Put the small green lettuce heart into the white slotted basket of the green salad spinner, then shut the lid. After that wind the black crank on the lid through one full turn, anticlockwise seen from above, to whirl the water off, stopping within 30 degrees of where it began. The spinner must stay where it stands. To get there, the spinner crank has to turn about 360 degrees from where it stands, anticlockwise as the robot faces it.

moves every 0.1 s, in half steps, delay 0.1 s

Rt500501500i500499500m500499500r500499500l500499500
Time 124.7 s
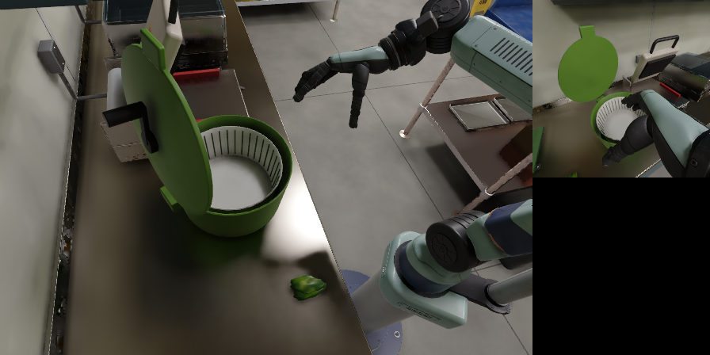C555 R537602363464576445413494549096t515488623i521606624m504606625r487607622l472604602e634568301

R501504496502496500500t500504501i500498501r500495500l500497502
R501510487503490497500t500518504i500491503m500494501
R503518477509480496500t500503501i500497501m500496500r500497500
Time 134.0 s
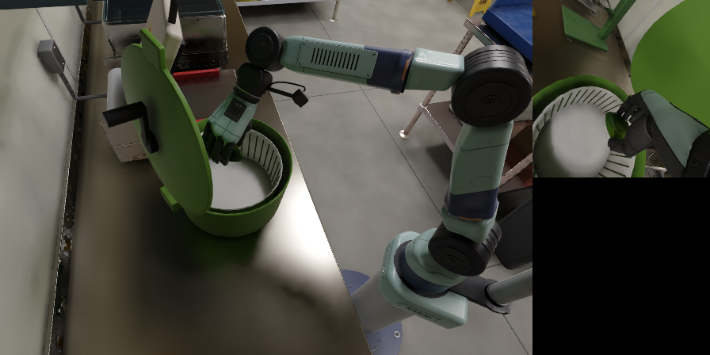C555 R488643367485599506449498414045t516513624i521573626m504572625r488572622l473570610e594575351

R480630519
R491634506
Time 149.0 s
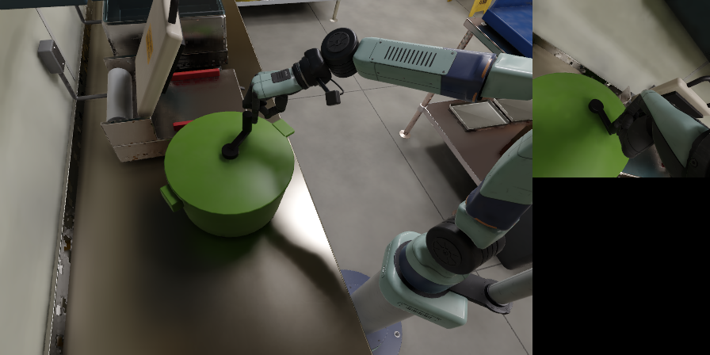C555 R502632385468595496406468489000t521544581i518547624m506544575r490540566l478539559e618566336

R412500530501498504500
R405500513501494504500
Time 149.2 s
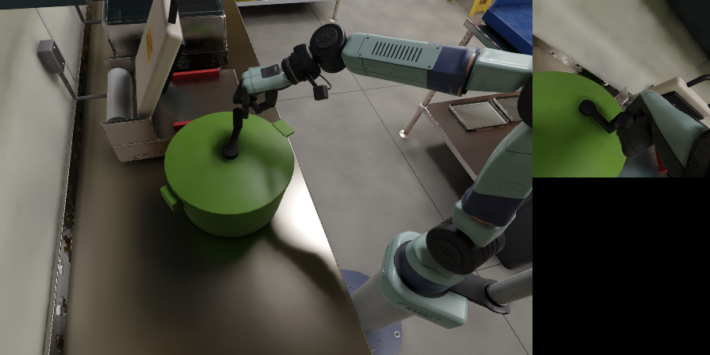C555 R496632388468595496406467489000t521544581i518546624m506544575r490540566l478539559e614568341

R403500495499492504500
R406500474499490504500i499504501
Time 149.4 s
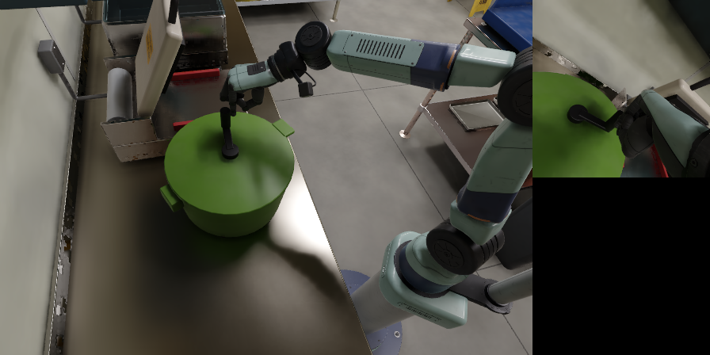C555 R488632389467594495407466487000t521544581i518545624m506544575r490540566l478539559e610570347

R414500455499488504500i499504501
R427500438499484504500i499504501
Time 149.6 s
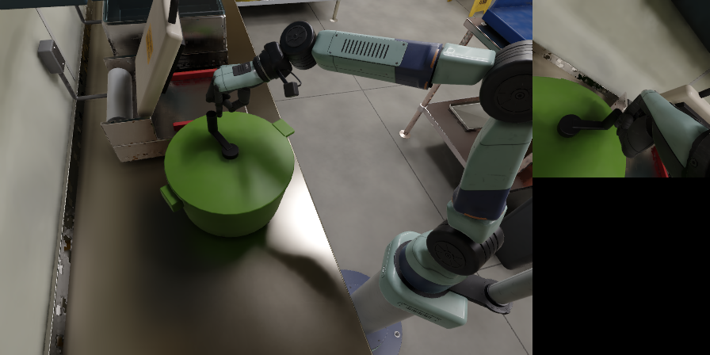C555 R481632387466594494407466485000t521544581i517547624m506544575r490540566l478539559e605572351

R441500427501484504500
R457500415501484504500i499503501
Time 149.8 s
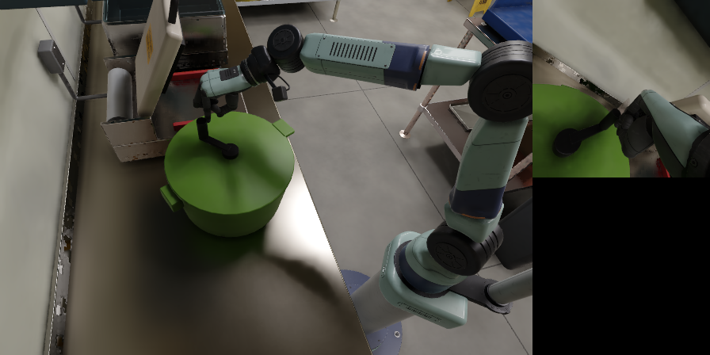C555 R475632382465594492409465481000t521544581i517547624m506544575r490540566l478539559e601573352

R473500408500484502500
R495500405500484502500i499504501
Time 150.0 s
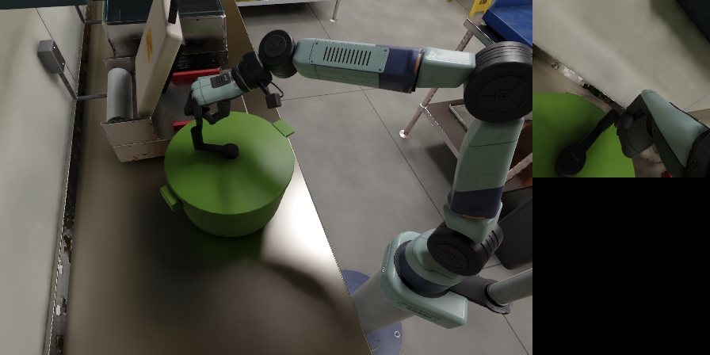C555 R472632375465593491410464476000t521544581i517547624m506544575r490540566l478539559e599574352

R514500405500484500500
R534500413500486500500
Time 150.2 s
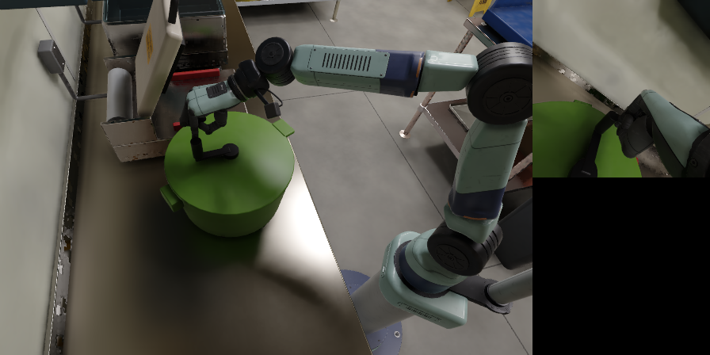C555 R471632367465593490411464472000t521544581i517547624m506544575r490540566l478539559e599573351

R552500419500488498500i499504501
R569500433500490498500
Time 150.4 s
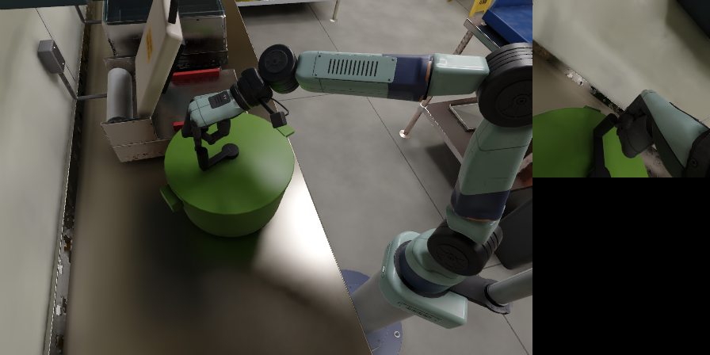C555 R474632360466593488412464469000t521544581i517547624m506544575r490540566l478539559e602572348

R580500445
R587500466i499505501
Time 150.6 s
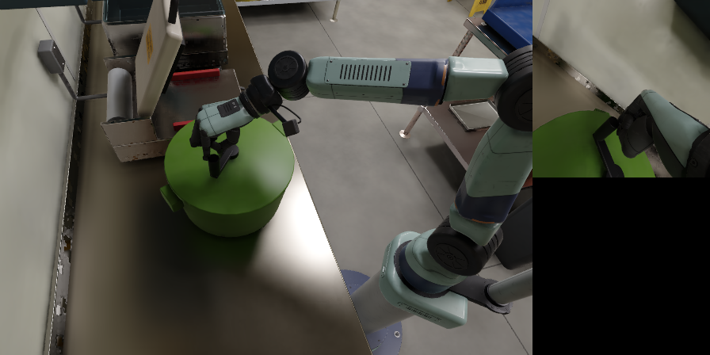C555 R480632354466593487413464466000t521544581i517548624m506544575r490540566l478539559e606570345

R590500482502500498500
R589500503501504496500
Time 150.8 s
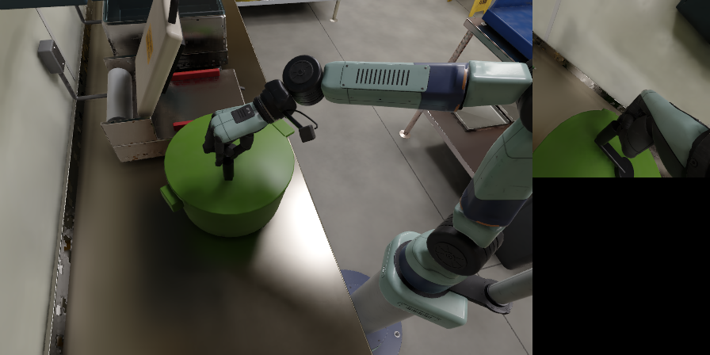C555 R487631352466593487413464466000t521544581i517548625m506544575r490540566l478539559e612568340

R584502516501508496500
R574502529501510496500
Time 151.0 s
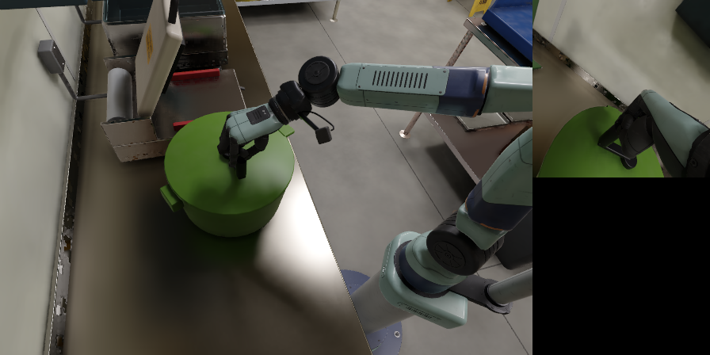C555 R494631352467594488412465467000t521544581i517549625m506544575r490540566l478539559e617566335

R565500537501512496500
R555500545501512496500
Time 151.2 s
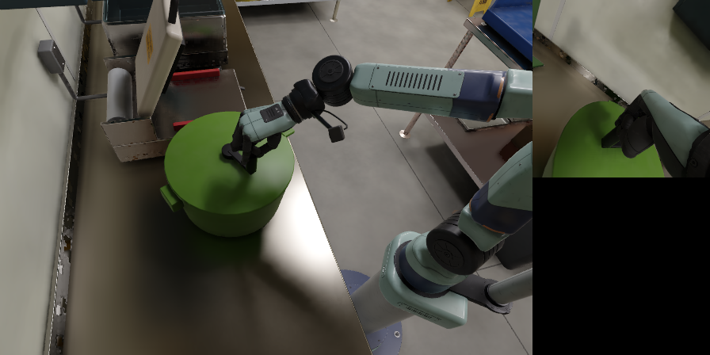C555 R500632354468594489411466469000t521544581i517549625m506544575r490540566l478539559e621565330

R544500550499514496500i500502501
R534500552500514498500
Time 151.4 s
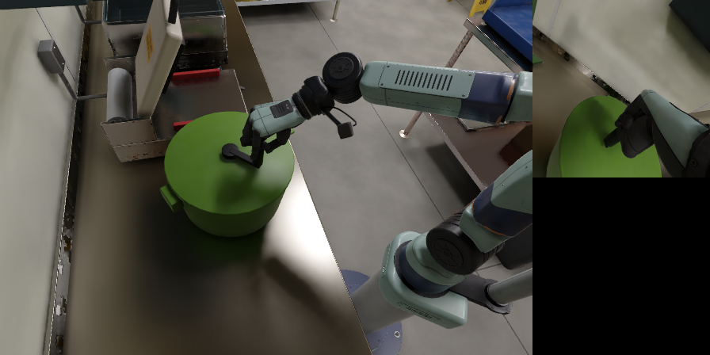C555 R505632358468594491410467472000t521544581i517549625m506544575r490540566l478539559e623565327

R526500552500512498500i500501500
R517500549502512498500i500498499
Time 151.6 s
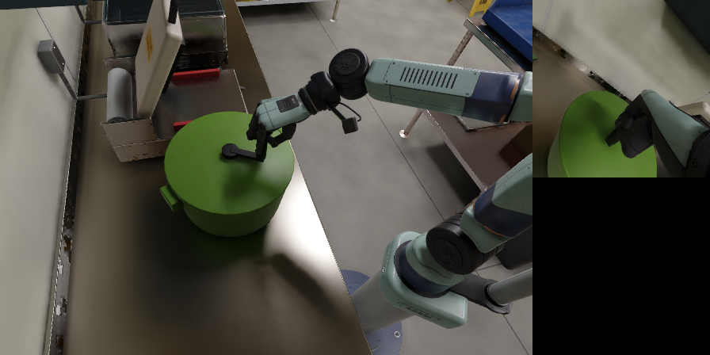C555 R508632362468594492409467476000t521544581i517551626m506544575r490540566l478539559e624565326

R510500547502510498500i500499500
R507500541500510500500i501493498
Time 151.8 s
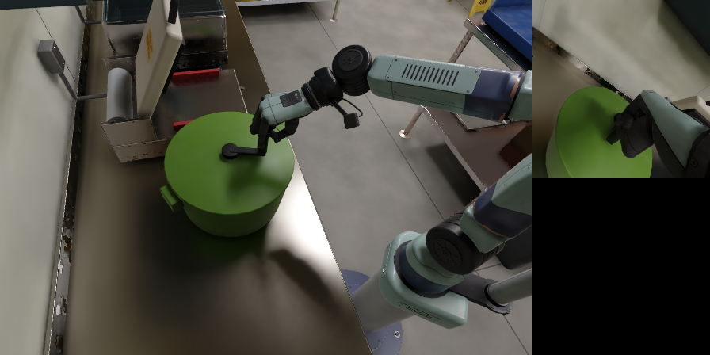C555 R509632366469595493408468479000t521544581i517551625m506544575r490540566l478539559e624565326

R504500536500508500500i500496499
R501500531500506500500
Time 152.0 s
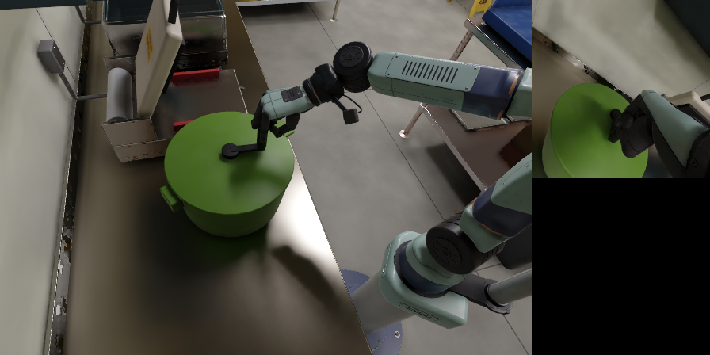C555 R509632370469595494407468482000t521544581i517548625m506544575r490540566l478539559e623565326

R498500527500506500500
R497500521i500501500
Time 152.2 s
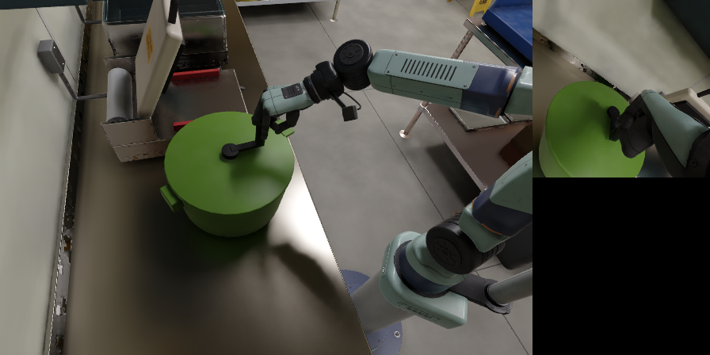C555 R509632372469595494407468483000t521544581i517547624m506544575r490540566l478539559e623565327

R497500515
R498500511
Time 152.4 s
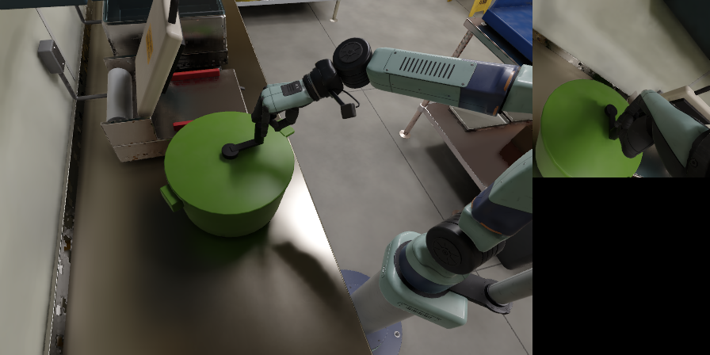C555 R509632374468595495407468484000t521544581i517547624m506544575r490540566l478539559e623565328

hold
hold
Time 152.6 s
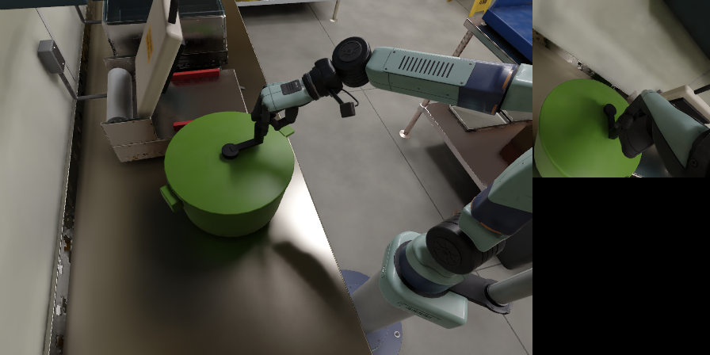C555 R509632375468595494407468484000t521544581i518546624m506544575r490540566l478539559e622565329

hold
hold
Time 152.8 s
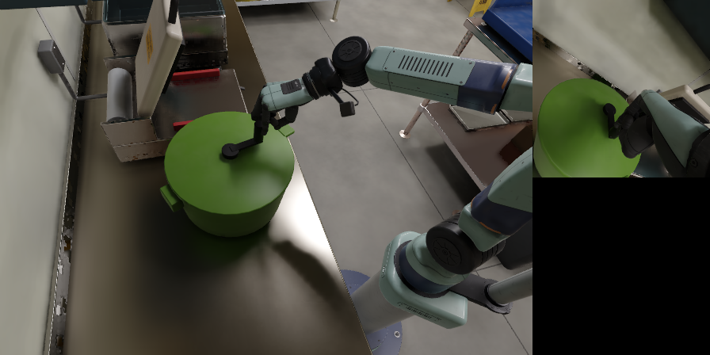C555 R509632375468595495407468485000t521544581i518546624m506544575r490540566l478539559e622565329

R500480498i500502501
R500460498500502500500
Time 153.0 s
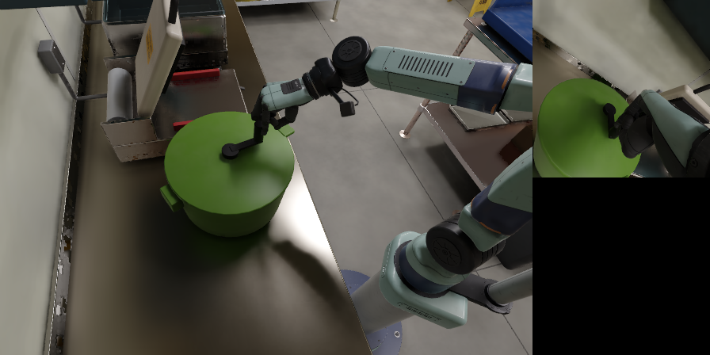C555 R509632375468595495407468485000t521544581i518546624m506544575r490540566l478539559e622565329

R503436497500506500500
R509422496500512500500
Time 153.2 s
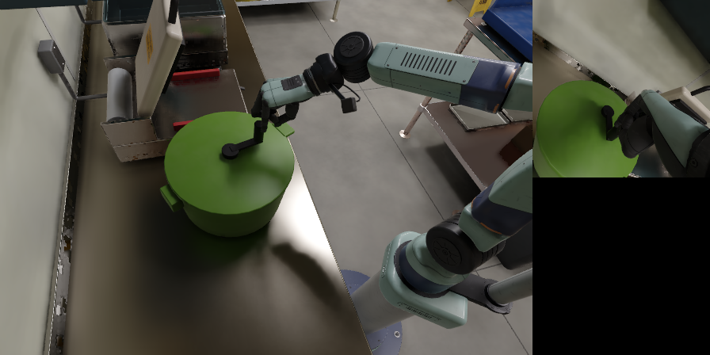C555 R509628375468595495406468485000t521544581i518547624m506544575r490540566l478539559e622565328

R518416490500522500500
R524420487500530500500
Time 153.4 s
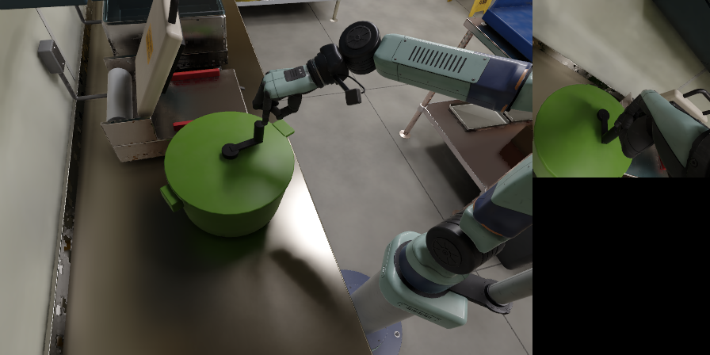C555 R510621375468595496406468488000t521544581i518548625m506544575r490540566l478539559e624565326

R525426484500534500500
R526436486500532500500
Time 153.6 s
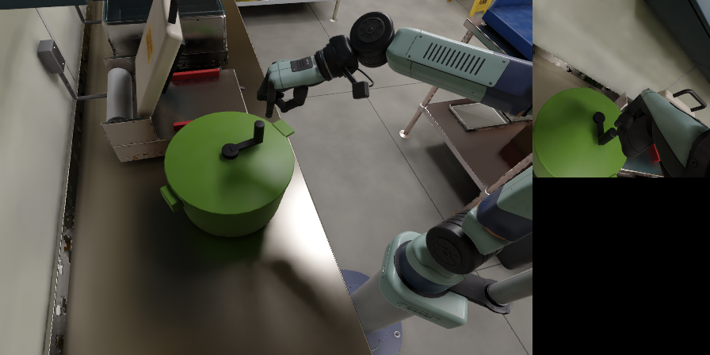C555 R512615374468595499405468497000t521544581i518548625m506544575r490540566l478539559e627565320

R522448487500528500500
R518460490500522500500
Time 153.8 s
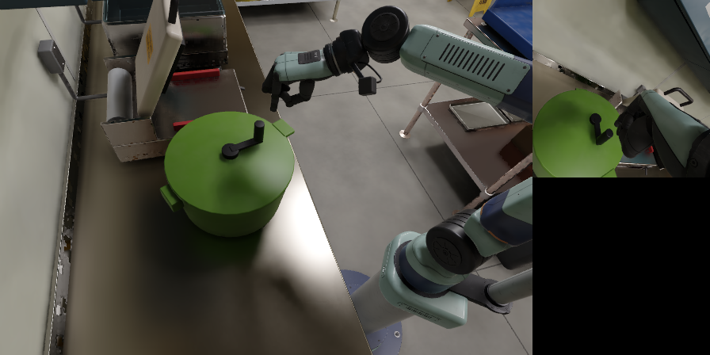C555 R514610373468595502405468506000t521544581i518548625m506544575r490540566l478539559e630565315

R511474493500514500500
hold
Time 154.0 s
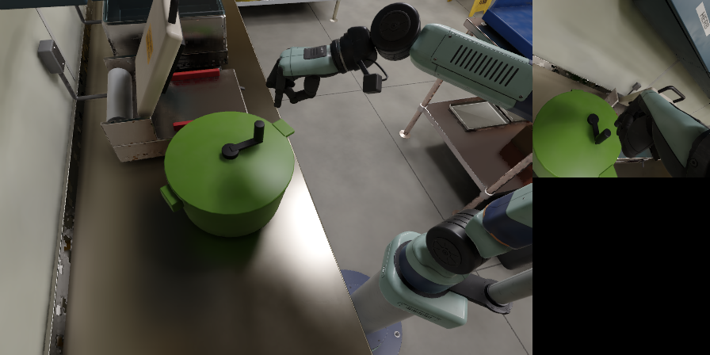C555 R515606372468595503406468511000t521544581i518548625m506544575r490540566l478539559e632566311

hold
hold
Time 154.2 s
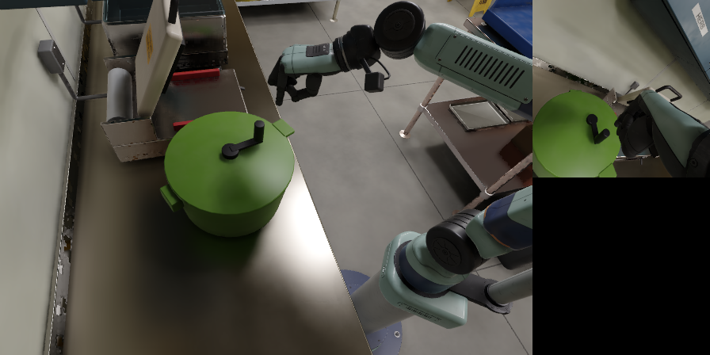C555 R516605372468595504406468513000t521544581i518548625m506544575r490540566l478539559e632566309

hold
hold
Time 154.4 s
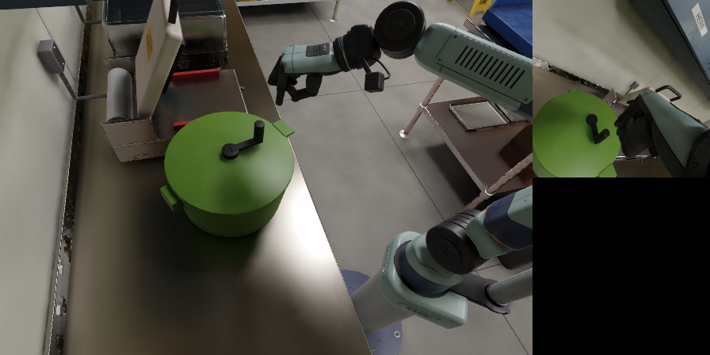C555 R516605372468595504406468513000t521544581i518548625m506544575r490540566l478539559e633566309

hold
hold
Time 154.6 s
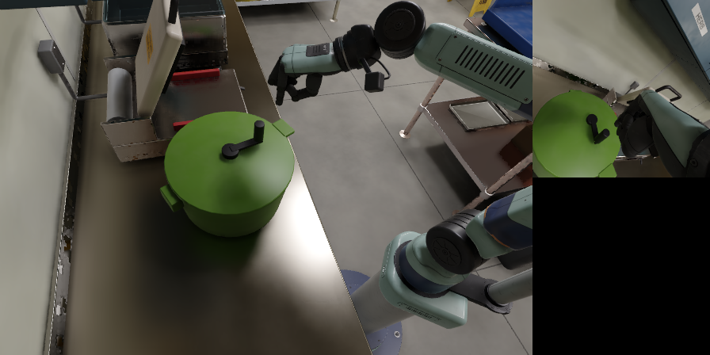C555 R516605372468595504406468513000t521544581i518548625m506544575r490540566l478539559e633566309

hold
hold
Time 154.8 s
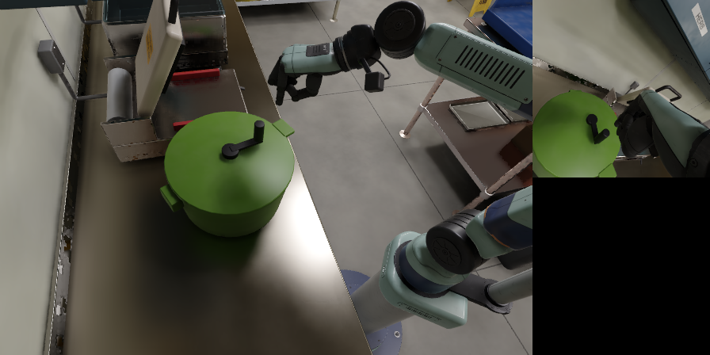C555 R516605372468595504406468513000t521544581i518548625m506544575r490540566l478539559e633566309

hold
hold
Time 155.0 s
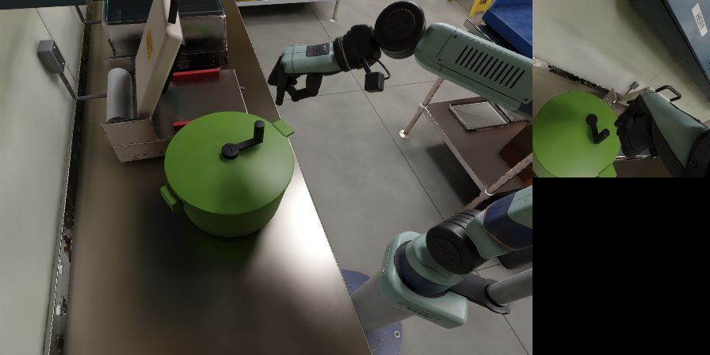C555 R516605372468595504406468513000t521544581i518548625m506544575r490540566l478539559e633566309

done
